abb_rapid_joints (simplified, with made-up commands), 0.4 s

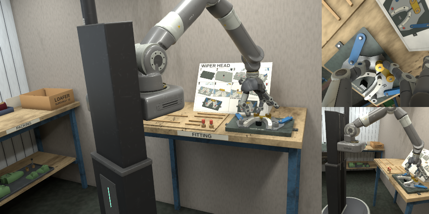R joints -2 49 -7 93 -2 44 -2, 654 -33 59, 1 0 -100, 94 -33 0, 34, tips 0 -26 176, 30 125 157, 0 31 179, -30 123 158. Torso joints 852. Base. Camera -561 -864 523, 59 76 -27, 77 -63 -9
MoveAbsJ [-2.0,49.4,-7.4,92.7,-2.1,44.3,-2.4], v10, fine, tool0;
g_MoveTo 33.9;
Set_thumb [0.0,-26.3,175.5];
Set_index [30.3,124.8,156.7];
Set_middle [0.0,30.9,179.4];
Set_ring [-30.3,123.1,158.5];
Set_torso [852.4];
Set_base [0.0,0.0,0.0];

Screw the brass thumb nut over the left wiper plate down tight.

MoveAbsJ [-1.5,50.3,-8.0,91.3,-2.3,43.8,-2.3], v50, fine, tool0;
g_MoveTo 22.2;
Set_thumb [0.0,-26.8,175.7];
Set_middle [0.0,18.2,176.0];
Set_ring [-30.3,124.9,156.7];
Set_base [-0.2,0.0,-0.1];
